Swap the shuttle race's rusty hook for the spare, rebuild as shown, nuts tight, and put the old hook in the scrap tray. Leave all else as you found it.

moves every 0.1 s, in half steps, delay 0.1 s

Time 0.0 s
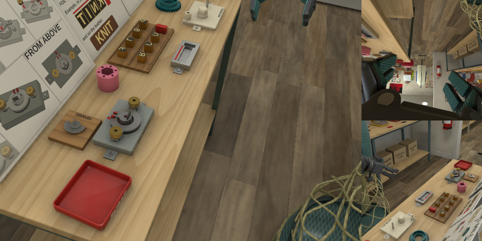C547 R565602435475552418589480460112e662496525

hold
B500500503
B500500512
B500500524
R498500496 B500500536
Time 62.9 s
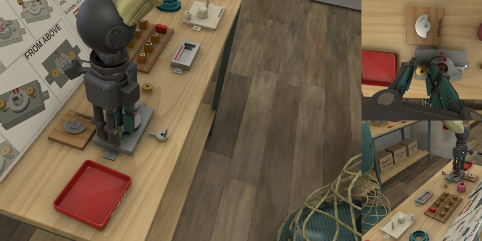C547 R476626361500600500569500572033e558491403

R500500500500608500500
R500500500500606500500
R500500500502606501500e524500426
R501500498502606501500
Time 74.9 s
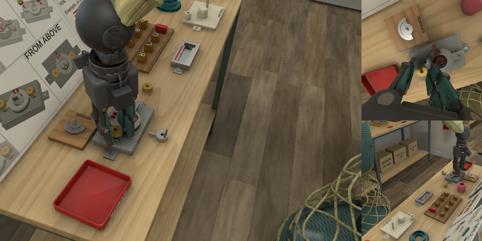C547 R476626361501600500588500548033e559491402

R500498500502608501500e524496426
R501500498500606500500
R500500500500606500467
R500500500502576501500
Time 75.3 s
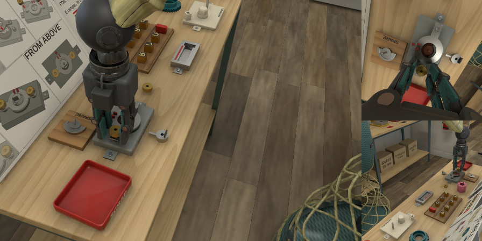C547 R476626361501600500594499467033e564490386

R501500498502534501500
hold
R501500498500500500500
hold
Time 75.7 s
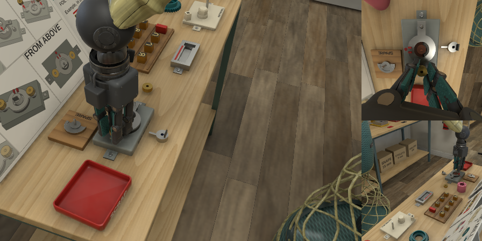C547 R476626361500600500583500444021e567491378

R501500498
R501500498500498500500
R501500498500466500500
R501500498500420500500e481494560
R501500498498396499500
R501500498498390499500
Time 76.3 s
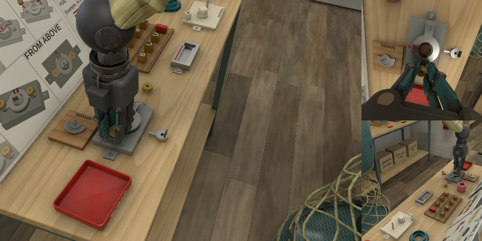C547 R476626361500600501598500480021e564490387

R501500498498390499500
R501500498497390498500e469508586
R501502498498390496500
R501502498500390497500e469520584
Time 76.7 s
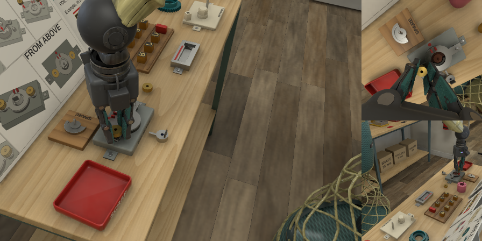C547 R476625361499600501586500550021e560490399

R501502498498390499500
R501502498497392498500
R501502498500392497500
R501502498500390497500e473534572
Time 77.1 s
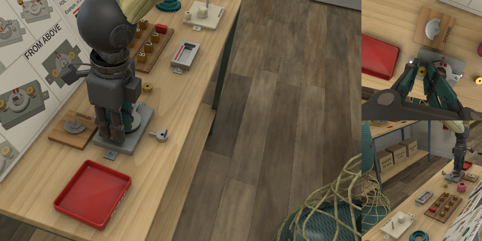C547 R476625361499600500521500598021e554494416

R501502498498390499500
R501502498498390499500
R501502498500390497500e476544564
R502502497500390497500
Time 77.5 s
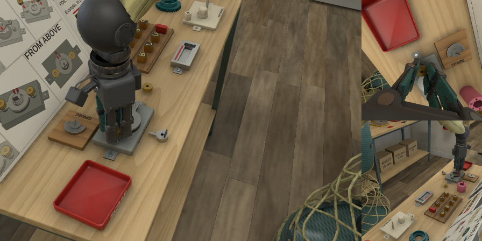C547 R476625361499600501442499581021e549501429

R501502498497390498500
R501502498497390498500e481546553
R501502498500390497500
R502502497500390497500e483546544
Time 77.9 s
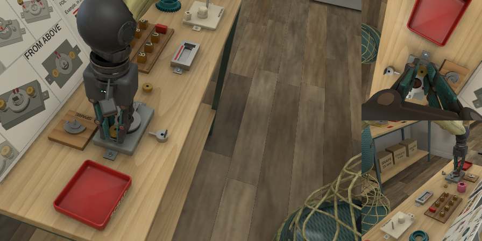C547 R476625361499600501401499511021e545510441

R502502497497392498500
R502500497497390498500
R501500498500392497500e488540531
R501498498500394500500
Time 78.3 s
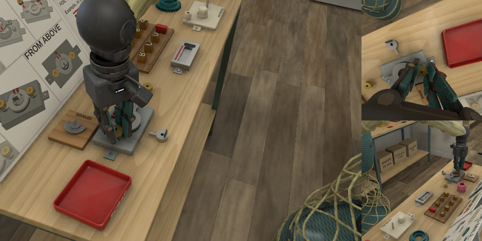C547 R476625361500600500425500434021e542518449

R501498498498396499500
R501496498498396499500e491536523
R501496498498420499500
R501498498498462499500
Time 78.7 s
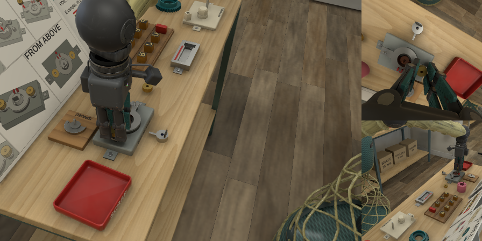C547 R476625361500600500496500400021e540526454

hold
hold
R502496497
R501492498
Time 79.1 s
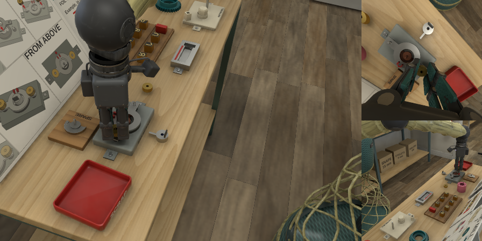C547 R476625361500600500513500401021e540527455

R501484498
R505478496500504500500
R520478493502520501500
R539482487502538501500
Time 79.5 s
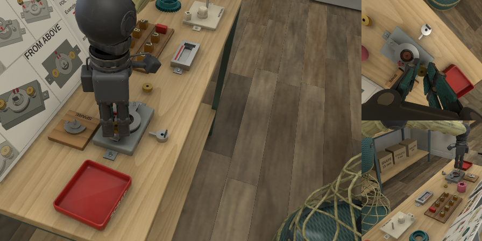C547 R478621360500600500507500400021e541524455

R561490478500556500500e515466496
R577502472500570500500e515464489
R570524475501574498500e511466478
R554542480501572498500e504476471
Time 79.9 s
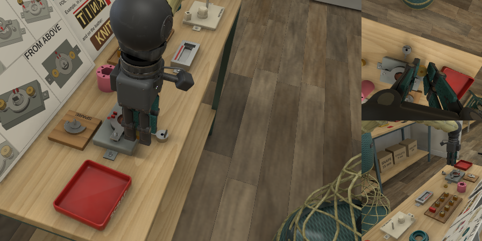C547 R491621356499600500465500406021e544518454

R531550488500560500500e497492473
R515548496500542500500
R506536499498522499500
R501524498
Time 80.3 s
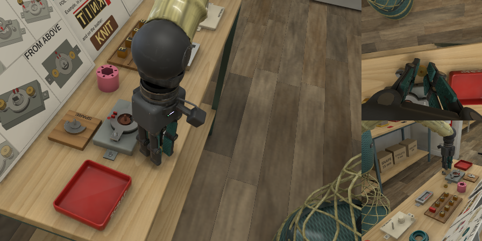C547 R497631354500600500432500427021e544515448

R500514500
R500508500500500500514
hold
hold
